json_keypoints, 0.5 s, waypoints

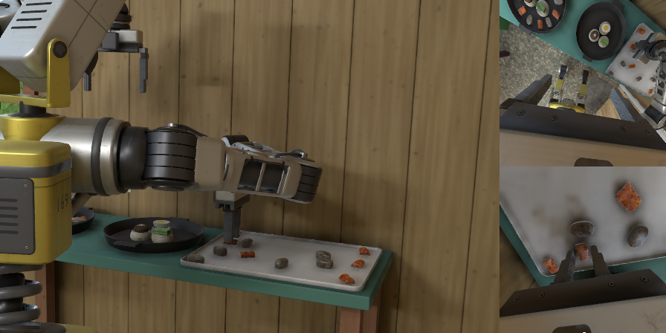R 504 -285 27, 0 0 -100, -97 26 0, 30. L 402 -31 372, 0 0 -100, 0 -100 0, 110. Base. Camera -944 -415 422, 99 6 -16, 7 -100 3
{"right": {"points": [504.3, -285.8, 147.0, 528.8, -291.9, 27.0, 480.2, -278.8, 27.0]}, "left": {"points": [401.9, -31.0, 492.1, 402.0, -96.1, 372.2, 401.8, 33.9, 372.1]}, "base": [0.0, 0.0, 0.000]}

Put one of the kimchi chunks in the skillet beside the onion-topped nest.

{"right": {"points": [504.2, -285.8, 139.1, 524.5, -290.9, 19.1, 484.0, -280.1, 19.1]}, "left": {"points": [401.9, -30.9, 492.1, 402.0, -96.0, 372.2, 401.8, 34.0, 372.1]}, "base": [-0.1, 0.0, 0.000]}
